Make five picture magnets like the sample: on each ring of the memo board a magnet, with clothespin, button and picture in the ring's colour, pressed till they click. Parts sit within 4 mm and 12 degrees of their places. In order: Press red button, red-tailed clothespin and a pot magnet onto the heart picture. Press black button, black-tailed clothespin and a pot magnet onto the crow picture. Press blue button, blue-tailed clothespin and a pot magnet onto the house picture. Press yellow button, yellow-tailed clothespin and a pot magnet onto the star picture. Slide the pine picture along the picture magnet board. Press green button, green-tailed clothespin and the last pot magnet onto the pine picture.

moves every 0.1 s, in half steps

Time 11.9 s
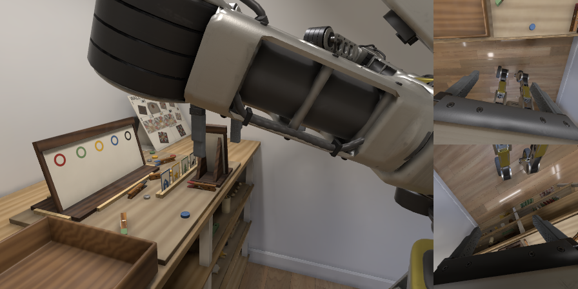C516 R563537429500600500443500418110e617493476 L502537373500600500557500582110e489494303

hold
R500494500 L500494500
R500482500e500482500 L500482500e500482500
R500466500e500464500 L500466500e500464500
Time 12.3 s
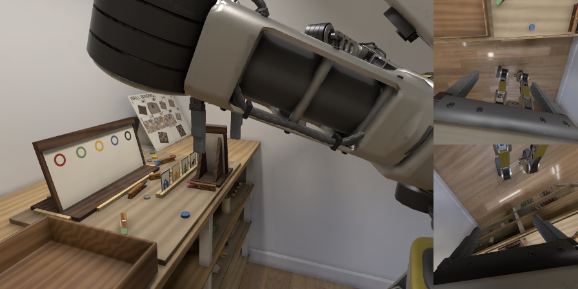C516 R563534429500600500443500418110e617492476 L502534373500600500557500582110e490493303

R500454500e500454500 L500454500e500454500
R500448500e500454500 L500448500e501454502
R500450500e500456500 L500448500e501454502
R500456500e500456500 L500454500e500456500
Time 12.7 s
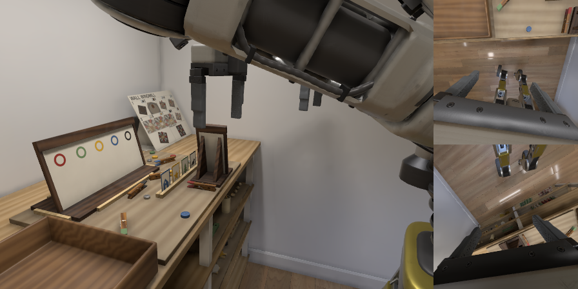C516 R563523429500600500443500418110e617482475 L502523373500600500557500582110e490482303

R500462500e500458500 L500462500e500458500
R500472500e501464502 L500474500e497464499
hold
hold
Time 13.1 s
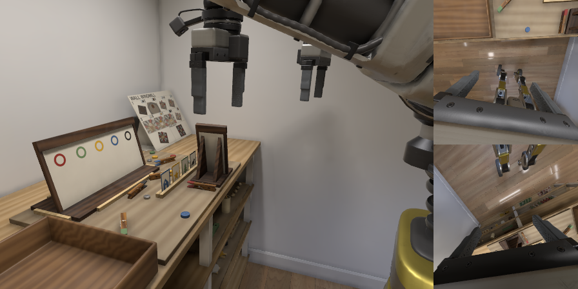C516 R563519429500600500443500418110e617475476 L502519373500600500557500582110e489475303

hold
hold
hold
hold
B501500496
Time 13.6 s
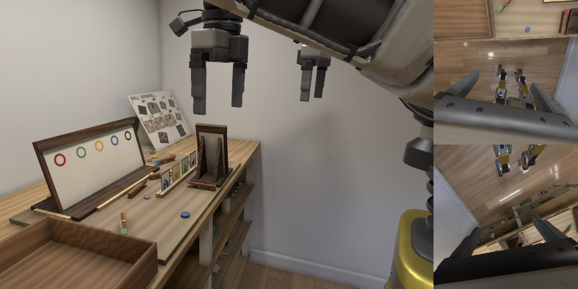C516 R563519429500600500443500418110e617475476 L502519373500600500557500582110e489476303

B503500491
B506500484
B508500478
B510500471
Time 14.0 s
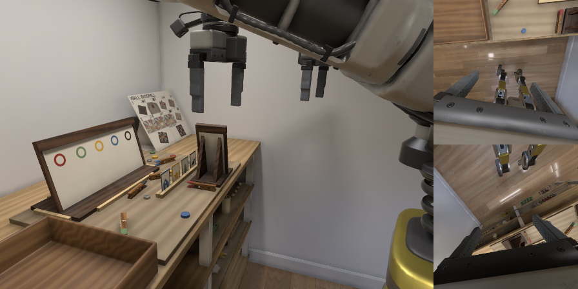C516 R564519431500600500441500420110e621475476 L502519377500600500559500580110e485476309

L501500502 B511500465
B513499460
B515499455
R501500502 B517499449
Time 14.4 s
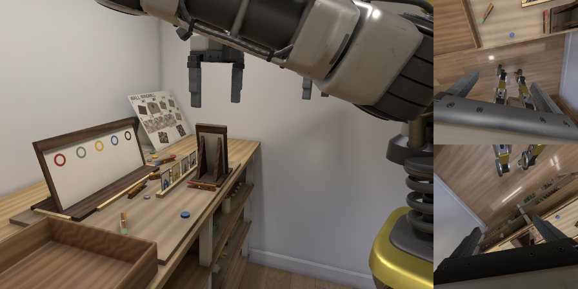C516 R570519439500600500431500428110e631475476 L501519394500600500569500572110e477476327

B519499444
B521499439
B522499435
L501500502 B523499431
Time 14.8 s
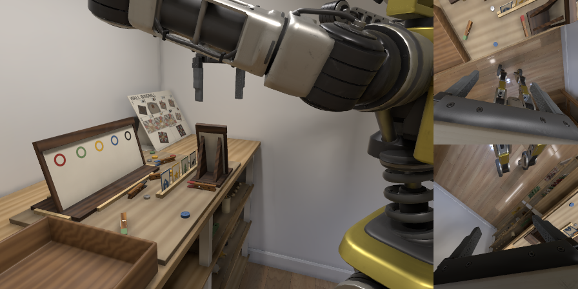C516 R579519449500600500419500442110e646475475 L503519417500600500581500558110e467476355

R502500499 B524498427
B525498424
B526498422
B527498420
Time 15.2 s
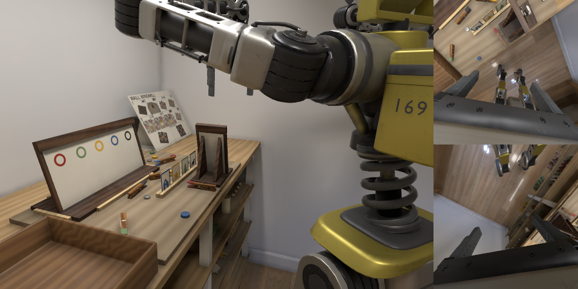C516 R594519458500600500408500462110e664475468 L512519445500600500592500539110e463476393

B528498417
B528498416
B528498415
B528498415
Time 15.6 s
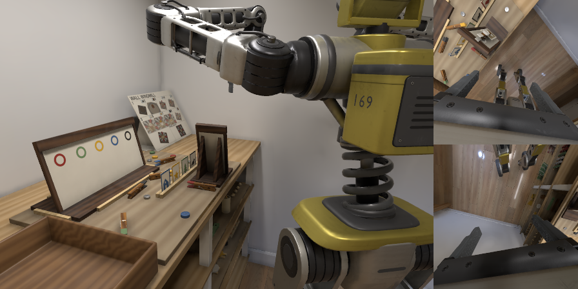C516 R609519465500600500401500483110e682475457 L526519469500600500598500517110e469476434

B529498415
B529498416
B528497417
B527497418
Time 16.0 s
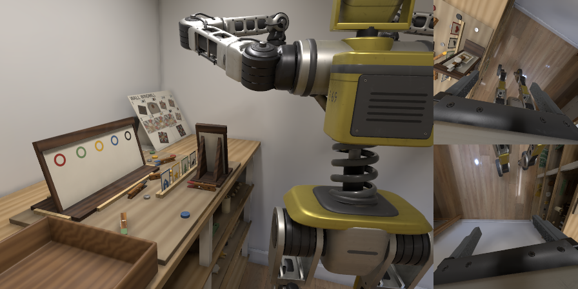C516 R630519467500600500401500512110e697475441 L553519495500600500599500489110e485476474

B526498420
B526499422
B525499425
B524498429
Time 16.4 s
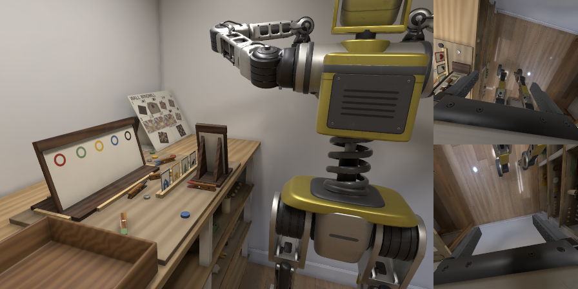C516 R648519464500600500406500535110e707475424 L579519510500600500594500465110e508476505

B523498433
B521499437
B519499441
B518499446
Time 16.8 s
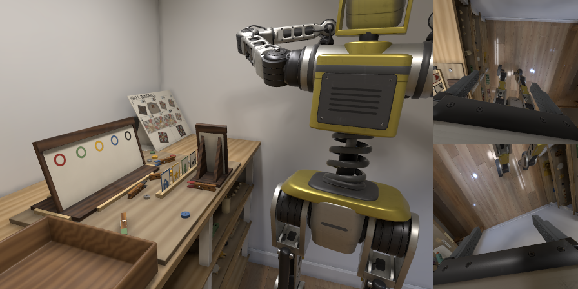C516 R662519459500600500415500552110e711475408 L603519517500600500585500448110e532476526

B517499451
B515500457
L498500501 B512500462
B510500468
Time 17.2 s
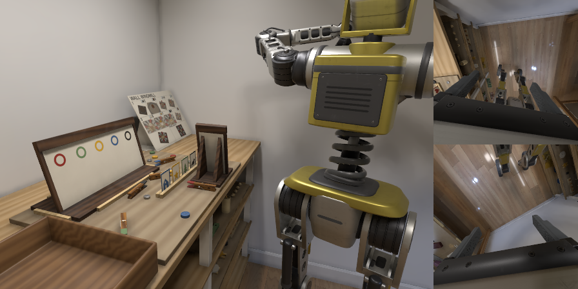C516 R670519455500600500422500562110e713475397 L618519520500600500578500438110e551476538

B509499474
R501500502 B507500480
B505500487
L496500501 B502500493
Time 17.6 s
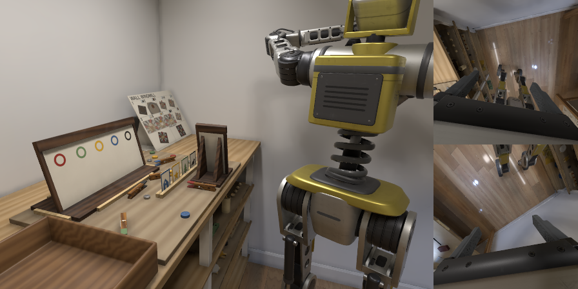C516 R674519452500600500426500568110e713475391 L628519520500600500574500432110e560476543

B500500499
B500500504
B501500508
B501500512
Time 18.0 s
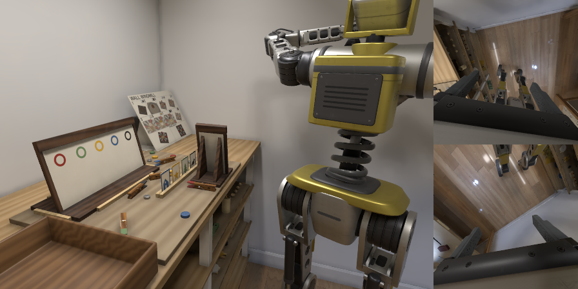C516 R674519452500600500426500567110e713475393 L627519520500600500574500433110e559476543

B501500516
B502500520
R498500501 B502500525
L500500500 B502500529
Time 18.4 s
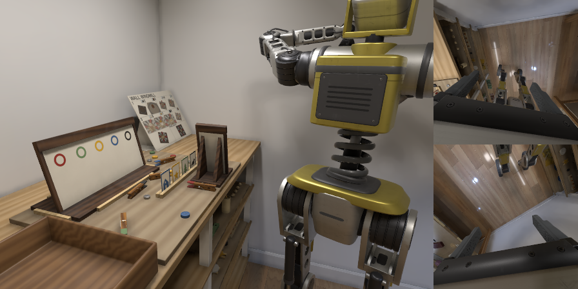C516 R673519458500600500422500563110e715475400 L622519523500600500578500437110e553476541

B502500532
B503500536
B503500540
R501500502 B503500544
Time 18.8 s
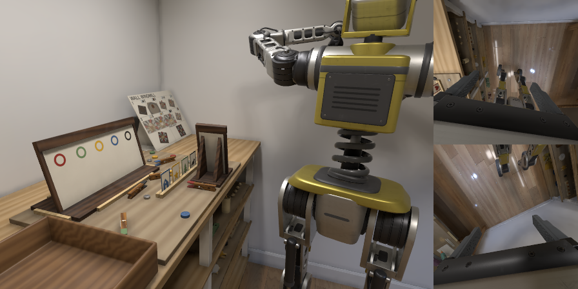C516 R670519467500600500416500554110e718475415 L612519526500600500584500446110e541476537

B503500547
B504500551
B504500554
B504501557
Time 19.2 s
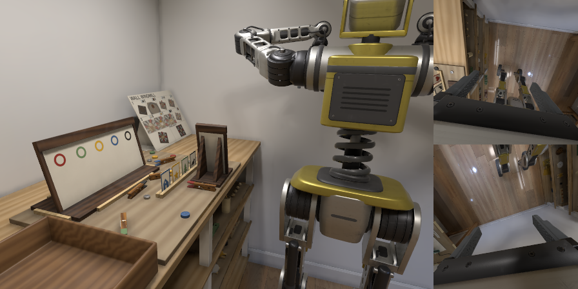C516 R663519479500600500409500541110e719475435 L597519529500600500591500459110e526476529

L498500501 B504501560
B505500564
B505500567
R500500500 B505500569
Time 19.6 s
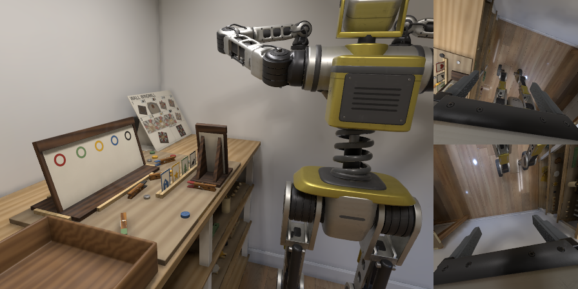C516 R653519493500600500403500523110e716475460 L578519529500600500597500478110e508476515

B505500571
B505500574
B505501576
B506501578
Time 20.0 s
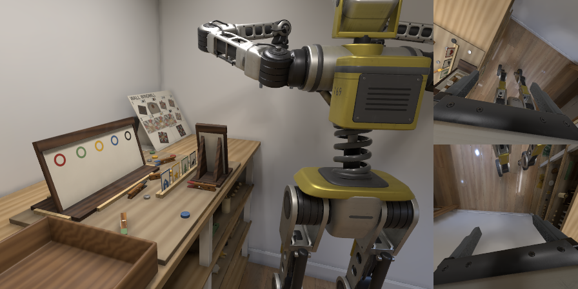C516 R638519507500600500400500500110e706475488 L557519525500600500600500500110e492476496

B506501580
B506500581
R500500500 B506500583
B506500584
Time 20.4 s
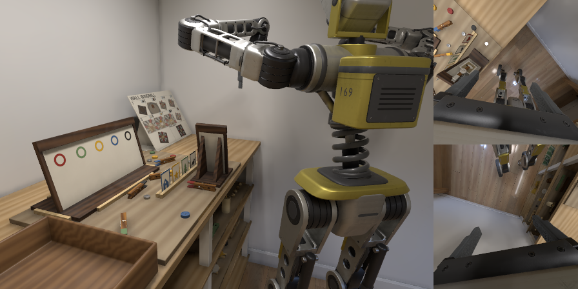C516 R618519517500600500403500476110e689475516 L535519515500600500597500524110e479476471

B506501585
B506501586
L499500498 B506501587
B506500588
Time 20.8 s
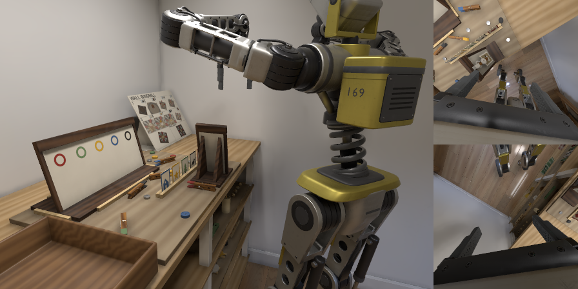C516 R594519522500600500412500452110e664475540 L515519499500600500587500548110e472476442

B506500588
B506500587
B506501587
B506501587
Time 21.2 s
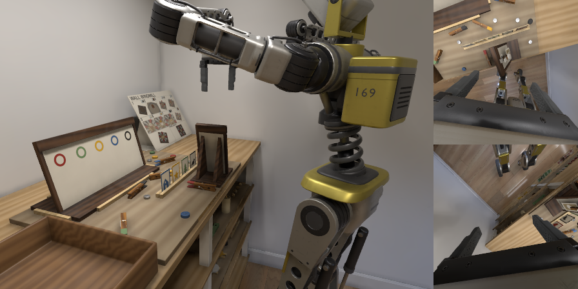C516 R571519522500600500428500430110e632475557 L500519478500600500572500570110e474476412

B507501587
B507500586
B506500585
B505500584
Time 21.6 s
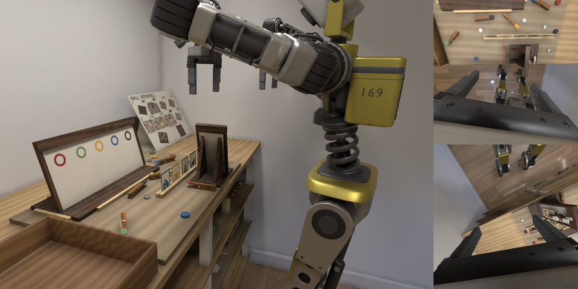C516 R548519515500600500449500414110e598475565 L491519454500600500551500586110e483476384

B506501583
B506501581
B506500579
B505500578
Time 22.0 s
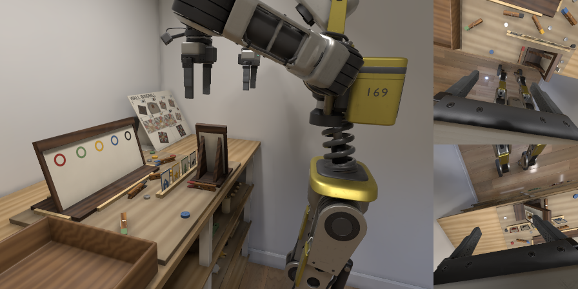C516 R529519503500600500471500404110e566475564 L488519430500600500528500596110e498476360

B505500576
B505501573
B505501571
B505500568
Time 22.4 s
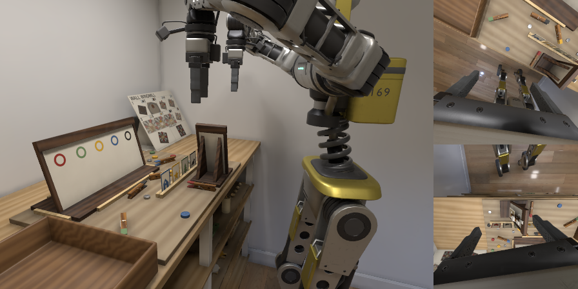C516 R514519488500600500493500400110e537475556 L491519409500600500506500600110e516476342

B505500566
B505500563
B504500560
L498500501 B504500556
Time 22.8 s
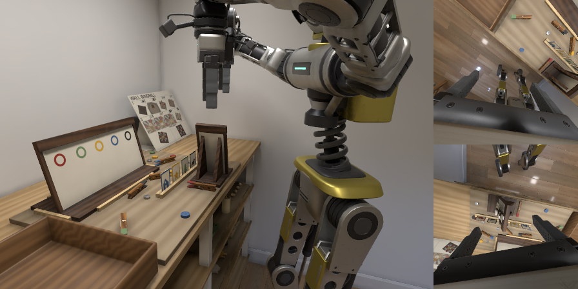C516 R506519475500600500511500401110e514475544 L497519393500600500489500599110e535476330

B504500553
B504500550
L500500500 B503500547
B503501543
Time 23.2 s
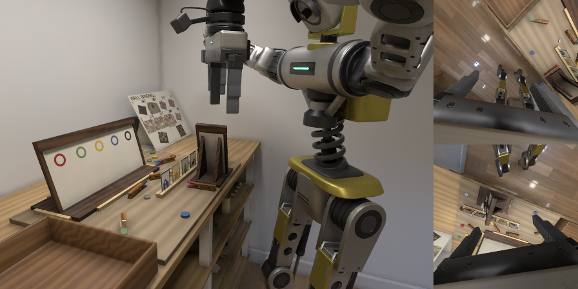C516 R500519462500600500526500403110e497475532 L504519380500600500474500596110e551476324

B503501539
B503500536
B502500532
R501500502 B502500528
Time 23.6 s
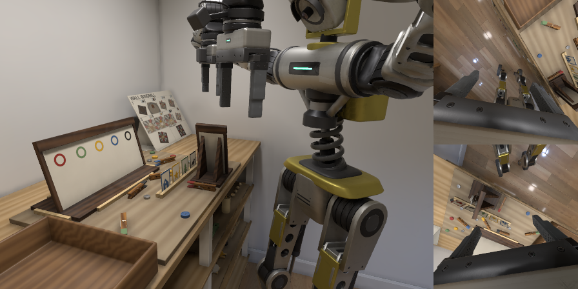C516 R497519451500600500538500408110e487475521 L511519369500600500462500592110e563476321

B502500523
B501500519
L498500501 B501500515
R501500502 L499500503 B501500512
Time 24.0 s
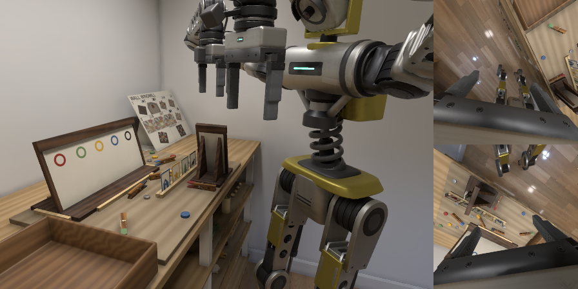C516 R496519445500600500544500410110e482475515 L515519365500600500456500590110e570476319

B501500508
hold
hold
hold
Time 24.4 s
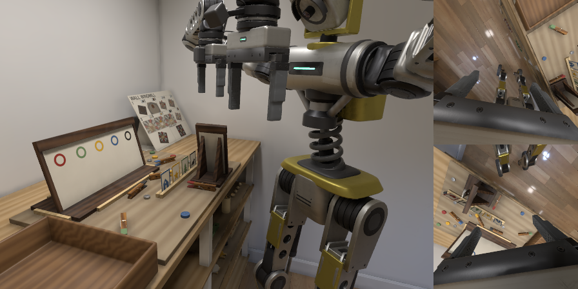C516 R496519444500600500545500411110e481475514 L516519364500600500455500589110e571476319

R514498486492502488460 L499500534521496499460
R528494471481506475460 L497496571546490499460
R536484458470512464460 L496482597565482498460
R539474448462514458460 L492462611579476495460
